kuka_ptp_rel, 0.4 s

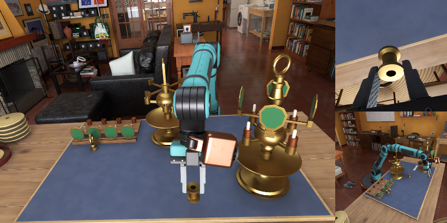R joints -4 29 63 2 68 -7, 1012 69 949, 33 6 -94, -18 98 0, 34. Base. Camera 1421 155 1405, -83 -28 -47, -28 96 -8

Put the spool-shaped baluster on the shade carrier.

PTP_REL {A1 2.33, A2 -6.03, A3 0.39, A4 0.65, A5 5.35, A6 -1.30}
GRIP(0.0)
